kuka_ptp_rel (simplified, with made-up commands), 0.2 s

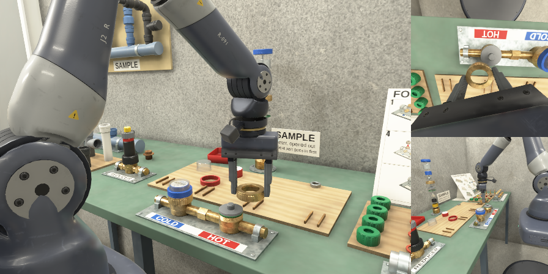R joints 16 29 101 0 49 -34, 433 -104 87, 0 0 -100, -32 95 0, 58. Torso joints 466. Base. Camera -89 -372 340, 79 57 -23, 58 -81 -4

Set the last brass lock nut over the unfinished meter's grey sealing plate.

PTP_REL {A1 -1.75, A2 -4.00, A3 5.36, A4 -0.14, A5 -1.62, A6 9.98}
GRIP(52.4)
